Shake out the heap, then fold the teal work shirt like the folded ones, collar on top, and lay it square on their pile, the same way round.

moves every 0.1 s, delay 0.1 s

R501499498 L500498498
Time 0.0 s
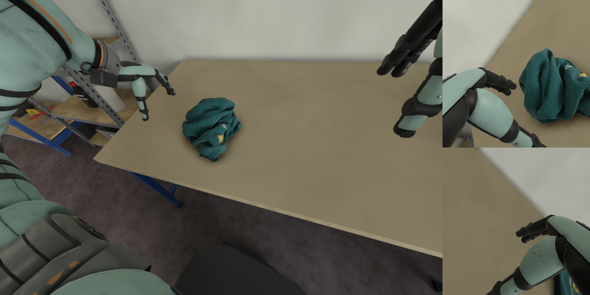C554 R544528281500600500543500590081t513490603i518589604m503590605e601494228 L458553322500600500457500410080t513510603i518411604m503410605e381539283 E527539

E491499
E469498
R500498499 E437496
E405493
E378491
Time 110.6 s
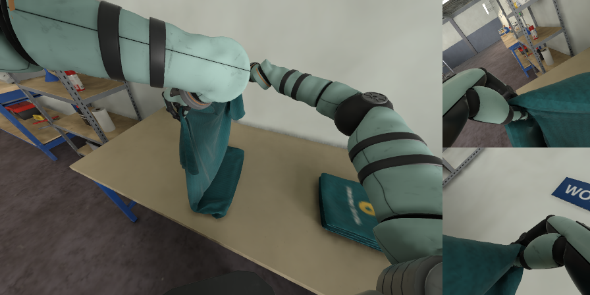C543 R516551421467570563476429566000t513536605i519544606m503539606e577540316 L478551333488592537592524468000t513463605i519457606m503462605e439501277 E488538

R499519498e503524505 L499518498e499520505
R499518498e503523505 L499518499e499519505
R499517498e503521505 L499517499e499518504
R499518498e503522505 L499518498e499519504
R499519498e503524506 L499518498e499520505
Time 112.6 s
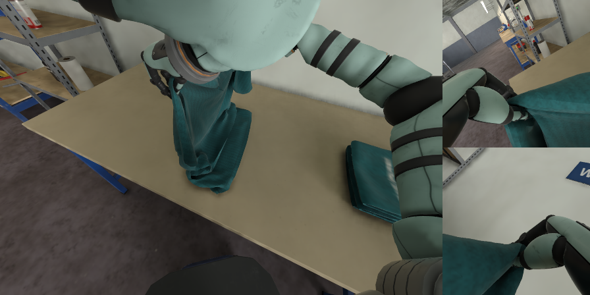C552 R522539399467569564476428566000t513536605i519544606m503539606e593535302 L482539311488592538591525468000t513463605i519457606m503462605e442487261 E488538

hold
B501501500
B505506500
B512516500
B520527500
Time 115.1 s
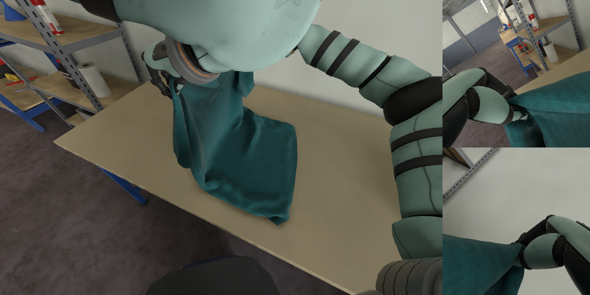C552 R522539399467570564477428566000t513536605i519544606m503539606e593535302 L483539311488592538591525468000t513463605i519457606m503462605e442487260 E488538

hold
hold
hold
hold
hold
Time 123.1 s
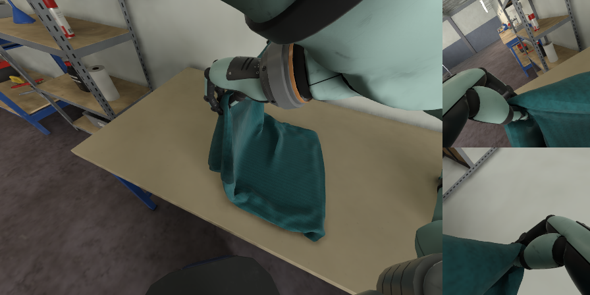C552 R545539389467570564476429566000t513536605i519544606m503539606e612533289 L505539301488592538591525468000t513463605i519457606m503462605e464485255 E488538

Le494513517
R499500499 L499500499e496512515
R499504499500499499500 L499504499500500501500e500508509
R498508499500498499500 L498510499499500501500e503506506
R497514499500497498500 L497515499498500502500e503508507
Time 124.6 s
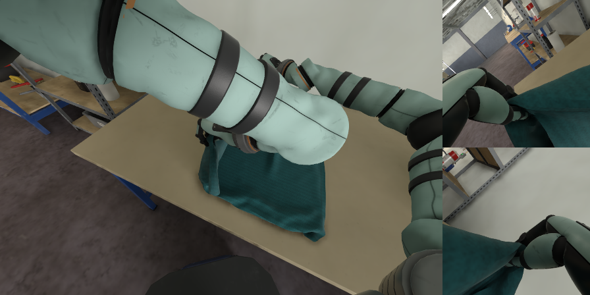C552 R537567393465574557461433563000t513537605i519544606m503540606e607543294 L498567304476593527589533467000t513463605i519457606m503462605e464502271 E488538

R486519504500498500500 L487521504500499504500
R486519505500498500500e486522509 L486520504500499503500
R485519505 L485519505500500503500
R484519505501498500500 L485518506500500504500
R483517505 L484518506501500504500
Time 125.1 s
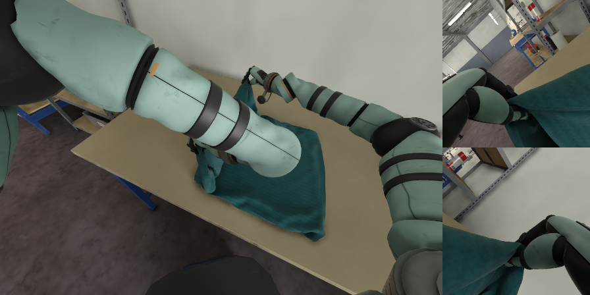C552 R530579396463574555458433562000t513537605i519544606m503540606e601554298 L491579307469591527586539467000t513463605i519457606m503462605e463510276 E488538

R483517505500498500500 L483517506501500503500
R483516506500498500500 L482516506500499503500
R482515506 L482516507500499503500
R481515506500498499500 L482515507500500503500
R480514506 L481515507500500504500e493511505
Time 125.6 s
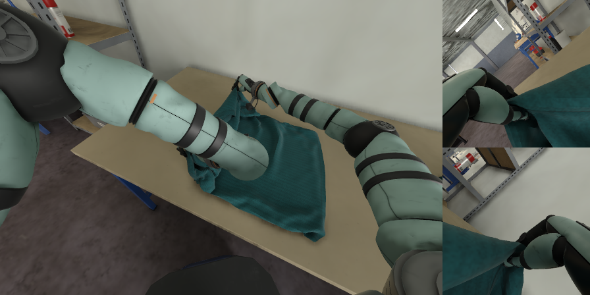C552 R520589400460574554456433560000t513537605i519544606m503540606e591561303 L481589312463589527584544468000t513463605i519457606m503462605e459517280 E488538

R481511506501499500500 L481513506500500503500e496508503
R483511505501499500500 L483511506501500503500
R485508504500499500500 L485509505
R488506503500499500500 L488507504500499502500
R492503502 L491504502
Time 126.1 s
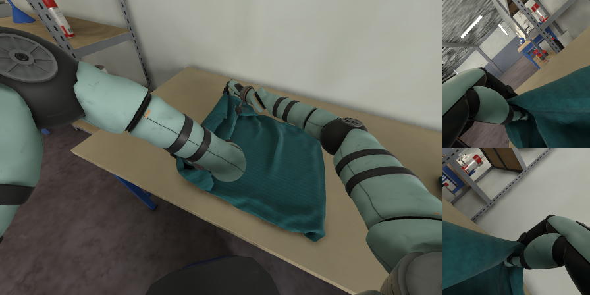C552 R511596404459574553454433559000t513537605i519544606m503540606e579563307 L472596316458587527581549469000t513463605i519457606m503462605e456522282 E488538

R496500499
hold
L500498499
hold
hold
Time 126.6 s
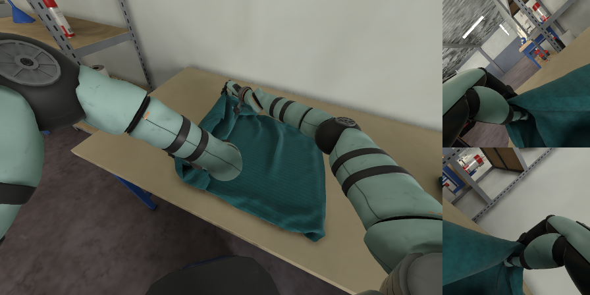C552 R510597405459574553454433558000t513537605i519544606m503540606e576563307 L471597316457586527581550469000t513463605i519457606m503462605e455523283 E488538

hold
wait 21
B503505500
B511516500
B520528500
B527537499
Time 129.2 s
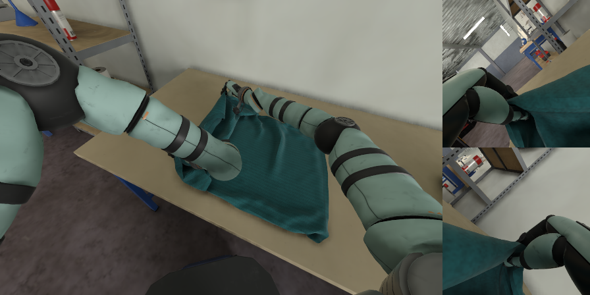C552 R509597406458574553455432558000t513537605i519544606m503540606e575563308 L470597317457586527581550469000t513463605i519457606m503462605e454524283 E488538

B530541499
B529540500
B524534500
B516523500
hold
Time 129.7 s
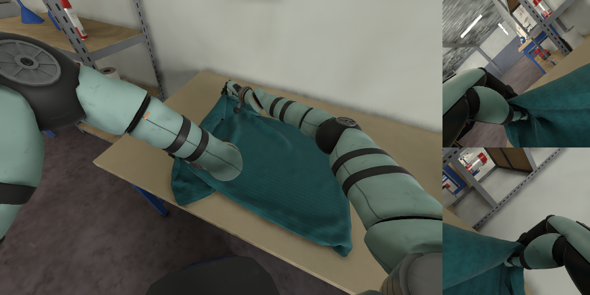C552 R511597404459575553454433559000t513537605i519544606m503540606e579563306 L472597316458587527581549469000t513463605i519457606m503462605e458523281 E488538

hold
hold
hold
hold
hold
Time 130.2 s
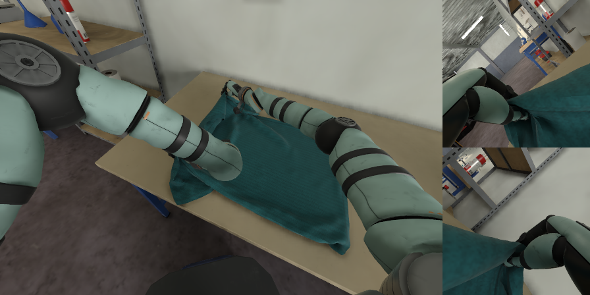C552 R510597405459574553454433558000t513537605i519544606m503540606e575563308 L471597316457586527581550469000t513463605i519457606m503462605e454523283 E488538

hold
hold
hold
hold
hold
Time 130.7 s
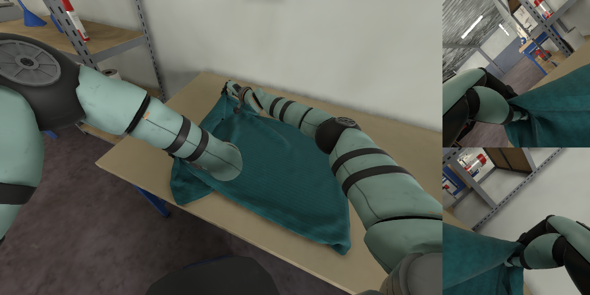C552 R510597405459574553454433558000t513537605i519544606m503540606e576563307 L471597316457586527581550469000t513463605i519457606m503462605e455523283 E488538

hold
hold
R499500497499500499500 L499501499499500498500
R498503498497500498500 L498503499497500495500
R496507498495500496500 L496506500495501492500
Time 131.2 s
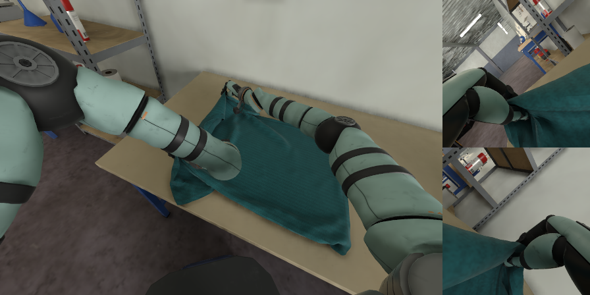C552 R510598405460575552454434559000t513537605i519544606m503540606e575562308 L471598316459588526582548469000t513463605i519457606m503462605e454524283 E488538

R496508498494500495500 L496509501494501490500
R497510499493500494500 L496511501493500488500
R498511499492500493500 L496512500492501487500
R498511499492500493500 L495513500491501487500
R498511499492500493500i495472484 L495512501492501487500
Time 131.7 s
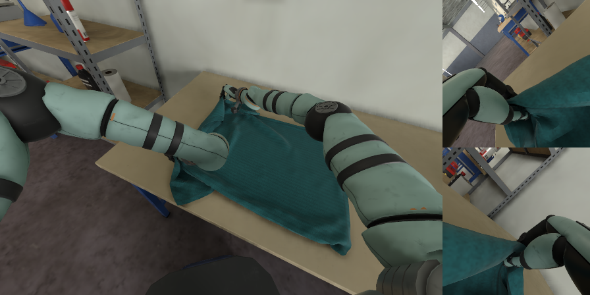C552 R509605406467585541447447567000t513537605i519544606m503540606e566554310 L470605317479597513589525462000t513463605i519457606m503462605e439532285 E488538

R499511499493500494500 L495511501493501488500
R498509499494501494500 L495510501493501489500
R500507498495501495500 L497508500495500491500
R498503495496500497500e478541489 L498505499497500494500
R497500493e485534491 L500502499
